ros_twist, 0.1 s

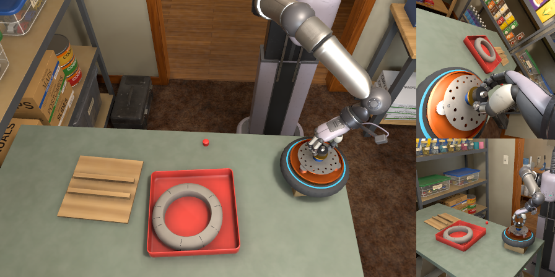R 568 -4 166, 0 0 -100, 23 -97 0, 30, tips 11 18 104, 20 61 105, 5 60 105, -8 34 50. Base. Camera 1128 -301 984, -58 -3 -81, -5 100 0

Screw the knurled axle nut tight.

twist: {linear: {x: 0.002, y: 0.008, z: -0.002}, angular: {x: 0.06, y: 0.02, z: 2.01}}
gripper: {position: 0.036}
thumb: {thumb_x: 0.002, thumb_y: -0.012, thumb_z: 0.001}
index: {index_x: -0.001, index_y: 0.014, index_z: 0.001}
middle: {middle_x: 0.000, middle_y: 0.016, middle_z: 0.000}
ring: {ring_x: 0.000, ring_y: 0.000, ring_z: 0.000}
cmd_vel: {linear: {x: 0.000, y: 0.000}, angular: {z: 0.00}}
